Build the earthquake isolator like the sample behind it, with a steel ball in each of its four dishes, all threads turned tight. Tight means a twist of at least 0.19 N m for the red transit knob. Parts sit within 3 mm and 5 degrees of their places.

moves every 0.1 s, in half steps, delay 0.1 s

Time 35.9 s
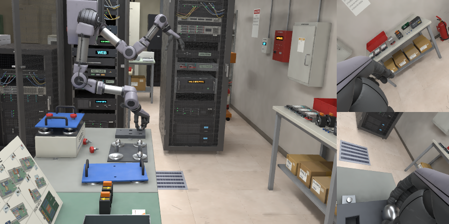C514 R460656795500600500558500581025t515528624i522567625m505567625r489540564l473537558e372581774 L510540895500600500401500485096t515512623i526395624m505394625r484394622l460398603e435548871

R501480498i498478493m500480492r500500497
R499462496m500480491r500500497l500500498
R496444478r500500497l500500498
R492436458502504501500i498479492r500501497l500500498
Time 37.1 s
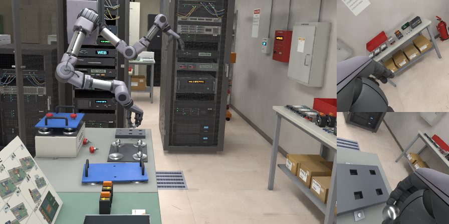C514 R452642756500600500568500573024t515528624i522566625m505567625r488542556l472539552e363566732 L510540895500600500401500485096t515512623i526395624m505394625r484394622l460398603e435548871

R478500398500512500500
R480500398498510499500
R481500396498510499500
R480500400500510500500
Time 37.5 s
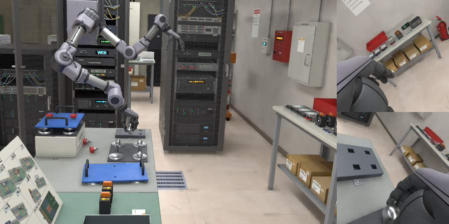C514 R448642734500600500574500567024t515528624i522566625m505567625r488543556l472540551e365549712 L510540895500600500401500485096t515512623i526395624m505394625r484394622l460398603e435548871

R478500398500510500500
R480500398500510500500
R480502398499510502500
R480500398499510502500
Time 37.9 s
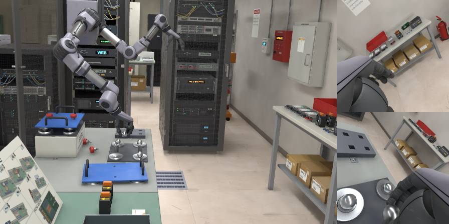C514 R444642712500600500579500561024t515528624i522566625m505567625r488543555l472540551e372534701 L510540895500600500401500485096t515512623i526395624m505394625r484394622l460398603e435548871

R480502400500512500500
R483508403500510500500
R484532414500508500500
R487554431502508501500
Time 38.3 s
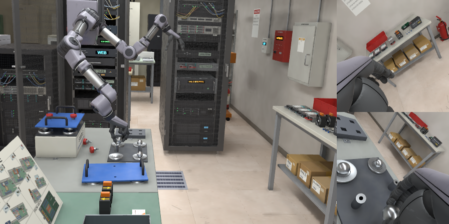C514 R440644690500600499583500555024t515528624i522566625m505567625r488543555l472540551e378531699 L510540895500600500401500485096t515512623i526395624m505394625r484394622l460398603e435548871

R491562462
R496558484
R499542496
R498530499
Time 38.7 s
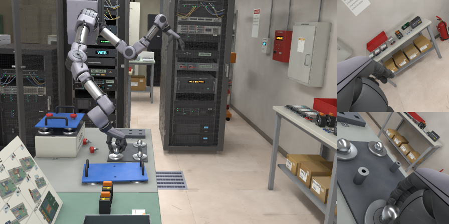C514 R438656683500600501585499553024t515528624i522566625m505567625r488543555l472540551e384547708 L510540895500600500401500485096t515512623i526395624m505394625r484394622l460398603e435548871

R498514499
hold
Rt506535485
hold
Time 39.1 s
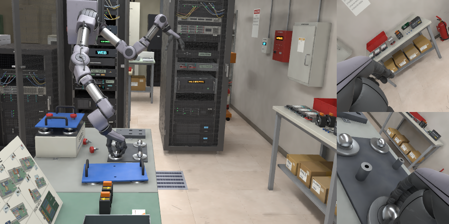C514 R438658683500600500585500553024t515528624i522566625m505567625r488543555l472540551e387551711 L510540895500600500401500485096t515512623i526395624m505394625r484394622l460398603e435548871

hold
Lr500502500
Lr502520501l502508504
Lr504551487l508536505
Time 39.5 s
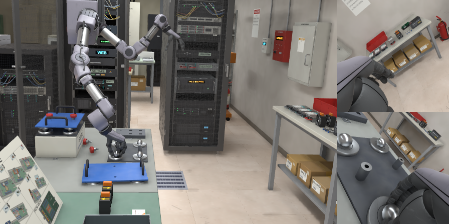C514 R438658683500600500585500553024t516528624i522566625m505566625r488543555l472540551e387551711 L510540895500600500401500485096t515512623i526395624m505394625r484396622l460398603e435548871

Lr505561457l512560485
Lr502539448l510551457
Lr500512463l504523454
Lr500501488l500502476
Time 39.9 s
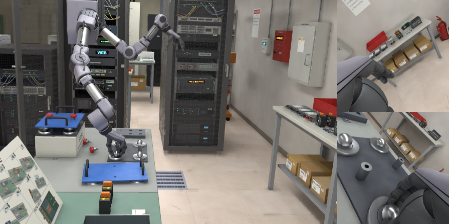C514 R438658683500600500585500553024t516528624i522566625m505566625r488543555l472540551e387551711 L510540895500600500401500485096t515512623i526395624m505394625r489460575l473463576e435548871

Lr500500495l500500493
Rt502528490i499485495m500487495 Lt500499501i500501501m500502500l500500497
Rt501510498i500495499m500495499 L500500500500498500500t500495501i500505501m500505500
R500502500500498500500t500499500i500501500m500501500 Lt500492501i499508501m500508500
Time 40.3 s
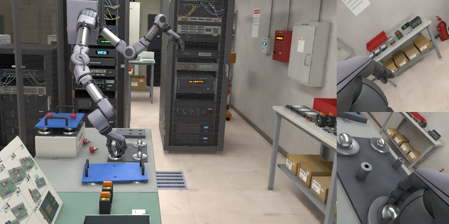C514 R438658683500600500585500553024t516527624i522566625m505566625r488543555l472540551e387551711 L510540895500600500401500485096t515511623i526396625m505395625r489460566l473463561e435548871

R500502500500496500500 L500500500500498500500t500491501i499508500m500510500
R500500500 L500504500t500490500i500505498m500510500
R498482499t500500499i500501500m500501500 L497518497501508502500t500490500i500503498m500511500
R499462504500498500500t500498500i500503500m500503500 L493538494501520502500t500489500i500504499m500511500
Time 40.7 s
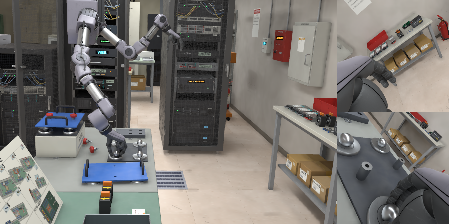C514 R438658683500600500584500554028t516525624i522568625m505568625r488543555l472540551e388551711 L510540895500600500401500485076t515499624i525408626m505407625r489460566l473463560e435548870

R504440520500494500500t500493500i501506500m500507500r500499503l500499502 L489566488503536505500t500489500i499507500m500511500
R511432547502492499500t499494500m500506500r500498506l501498505 L487588488502548507500t500489500i499510500m500510500
R515452575505486497500t499497500m500502500r500497507l501498506 L483596487502552507500t500489500i499510500m500510500
R519476597505482497500r500498506l500499505 L481602486501554504500t500490500i499510500m500511500
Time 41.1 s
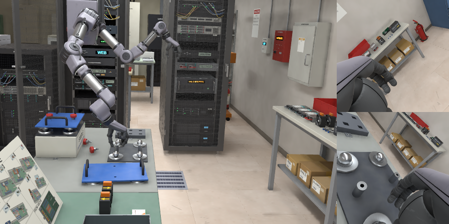C514 R440646689500600500581499558040t515519624i523574625m505574625r488541560l473538555e379538702 L507556892495600502401495513051t515485624i524417625m505421625r489460566l473463560e430555873

R523492605505482497500r500499504l500500503 L479602485499556504500t500492500i499510500m500505500
R522498607505480497500r500500503l500500502 L475604484498556506500t500498500i500505500m500504500
R523500605505480497500 L473602486497554503500t500498500i500505500
R524500607505480497500 L469606484493556502500t500497499m500503499
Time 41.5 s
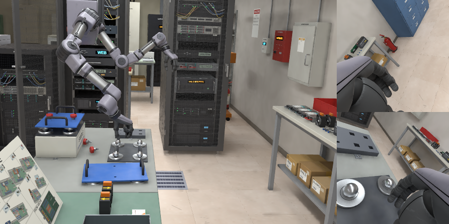C514 R444644712502600504572496570040t515519624i523574625m505574625r489540566l473538559e376536701 L503578889493600505415492553034t515477624i523427625m505430625r489460566l473463560e421564878

R522500602505480497500 L467600484492554500500t501486497i499507499m500508498r500500498l500500498
R523498605505480497500 L465600485490552499500t500501500i500501500m500501500r500499500l500500499
R523498603503480497500 L463600485490550499500t499504501m500497501r500500501l500500501
R525500606503480497500 L461600484488550498500r500500501l500500501
